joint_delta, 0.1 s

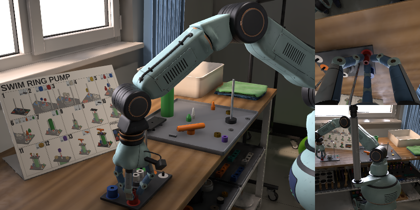R joints -41 41 75 -13 56 7, 441 386 44, 3 -5 -100, 75 66 -1, 18, tips 0 -18 145, 13 9 145, -15 8 145. Torso joints 144. Base. Camera 119 1156 565, 30 -90 -32, -95 -31 0

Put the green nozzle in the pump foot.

R500500500500500500507t500497502i505502502m497502502 B500500500
